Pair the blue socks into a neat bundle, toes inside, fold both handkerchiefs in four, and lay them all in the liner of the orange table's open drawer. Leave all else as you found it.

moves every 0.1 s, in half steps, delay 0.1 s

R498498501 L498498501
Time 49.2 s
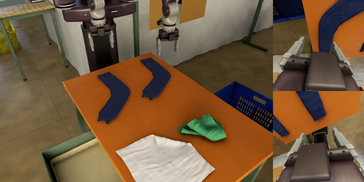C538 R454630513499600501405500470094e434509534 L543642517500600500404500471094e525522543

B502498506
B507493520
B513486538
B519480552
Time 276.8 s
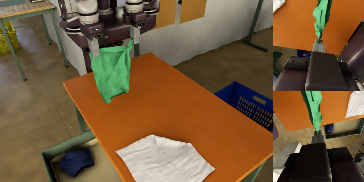C538 R461599435500600500553500415002e442486473 L501598460500600499446500584002e509490506

hold
hold
hold
hold
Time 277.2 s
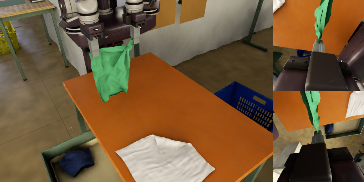C538 R461599435500600500553500415002e442486473 L501598460500600499446500584002e509490506

hold
hold
hold
hold
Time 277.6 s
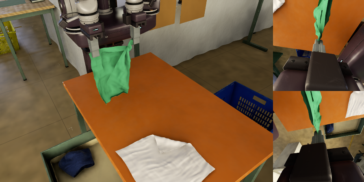C538 R461599435500600500553500415002e442486473 L501598460500600499446500584002e509490506

hold
hold
hold
L498498501502474499500
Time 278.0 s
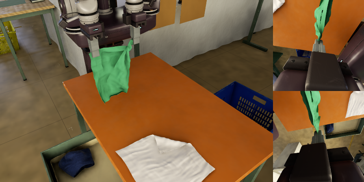C538 R461599435500600500553500415002e442486473 L501598460500600499446500584002e509490506

L497498503502448499500
L497498503501436502500
L496498501500434503500
L496498501500434500500
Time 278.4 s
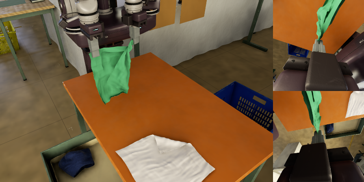C538 R461599435500600500553500415002e442486473 L500598460500600500424500565002e509490506

L497498503500434500500
L497498503500434500500
L496498501500436500500
L496498501500436500500
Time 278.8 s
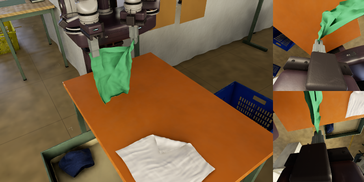C538 R461599435500600500553500415002e442486473 L499598460500600500401500515002e508490506

L497498503500434500500
L498498501500434500500
L498498501500434500500
L498500501500434500500
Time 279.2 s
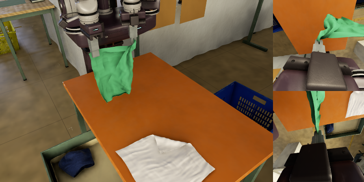C538 R461599435500600500553500415002e442486473 L498598460500600500405500468002e508490506

L498500501500434500500
L498500501500434500500
L498498501500434500500
L498498501500434500500
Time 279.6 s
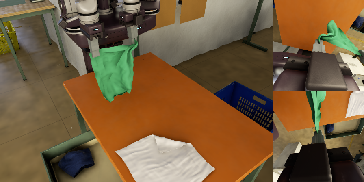C538 R461599435500600500553500415002e442486473 L498598459500600500431500428002e508490506

L498500501500434500500
L500500500500434500500
L501500502500434500500
L501500502500434500500
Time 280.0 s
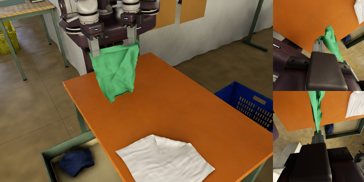C538 R461599435500600500553500415002e442486473 L497598459500600500466500406002e508490506

L501500502502438499500
L501500502502462499500
L503500503
L503500503500498500500
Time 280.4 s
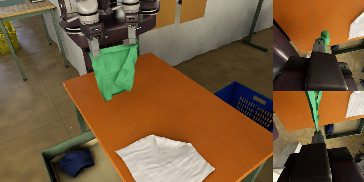C538 R461599435500600500553500415002e442486473 L497598459500600500506500400002e508490505

hold
hold
hold
hold
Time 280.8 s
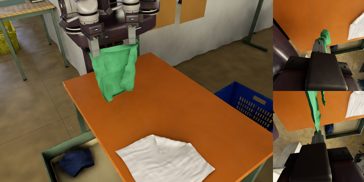C538 R461599435500600500553500415002e442486473 L497598459499600500508500400002e508490505

hold
hold
hold
hold
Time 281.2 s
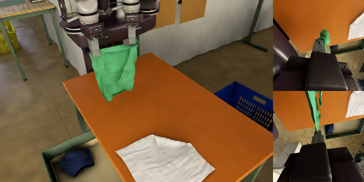C538 R461599435500600500553500415002e442486473 L497598459499600500508500400002e508490505

hold
hold
hold
hold
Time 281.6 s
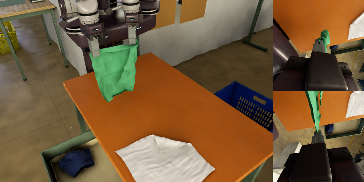C538 R461599435500600500553500415002e442486473 L497598459499600500508500400002e508490505

hold
hold
hold
hold
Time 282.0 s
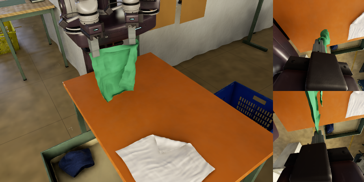C538 R461599435500600500553500415002e442486473 L497598459499600500508500400002e508490505

hold
hold
hold
hold
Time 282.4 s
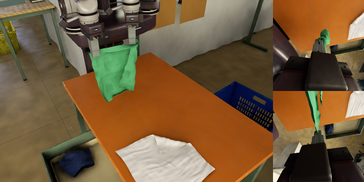C538 R461599435500600500553500415002e442486473 L497598459499600500508500400002e508490505

hold
hold
hold
hold
R503512529 L509514532
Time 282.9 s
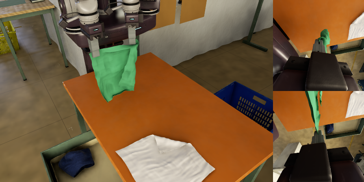C538 R461599435500600500553500415002e442486473 L497598459499600500508500400002e508490505

R508528556 L515530558
R509534558 L517536557
R511536541e514512491 L518538537e500502497
R515550506 L521552503e498522454
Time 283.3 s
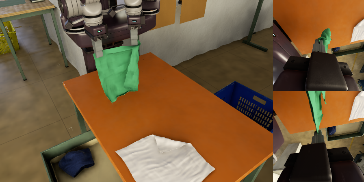C538 R463606445500600499553499415002e444488473 L500605468499600499508499400002e508491506

R521564475 L526568475
R527570454 L531574456
R531572450 L535574452500500497500
R531568450 L538568452
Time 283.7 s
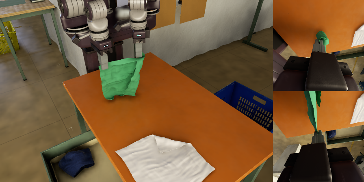C538 R469620437500600501554501416002e456496456 L505620460499600501508501400002e509500490

R531564450 L537566453
R533564449 L535566452
R534564447 L537566451
R534564445 L540566448
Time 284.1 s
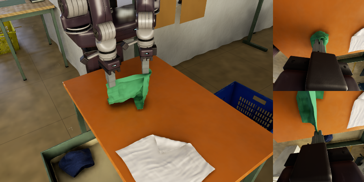C538 R475632428500600500553500416002e463506445 L511632450500600500508500400002e512509479

R534562445 L539564446
R534562445 L537564448
R534562445 L539564446
R534560445 L540562448
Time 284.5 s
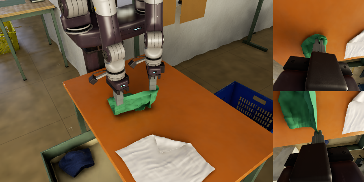C538 R483646416500600500554501416002e470520434 L519646438500600501508501400002e517523468

R534560445 L539564446
R534562445 L537566451
R531560447 L534564453
R526552457 L530554461
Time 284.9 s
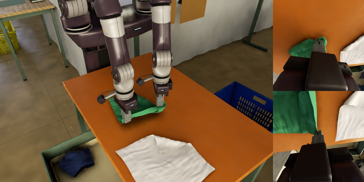C538 R491661403500600501554501416002e475539425 L527661425500600501508501400002e523543460

R520538468 L524542472
R509518482 L512522487
R500504494
hold
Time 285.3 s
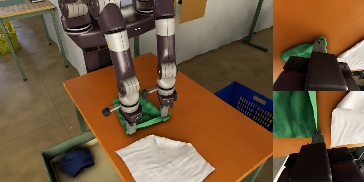C538 R494666398500600500554500416002e477545423 L530666421500600500508500400002e524550459

hold
R500498500 L503502503500500500528
hold
hold
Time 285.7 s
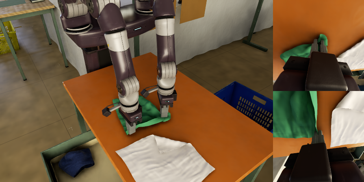C538 R494666398500600500554500416002e477545423 L530667421500600500508500400025e524550459

hold
hold
hold
hold
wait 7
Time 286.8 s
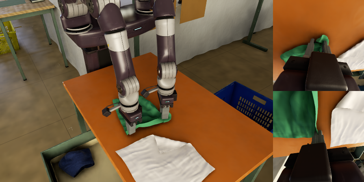C538 R493666398500600500553500415002e477545423 L530667421500600500508500400030e524550459

hold
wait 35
L500492503
L500466503500504500500
L501440502500510500500
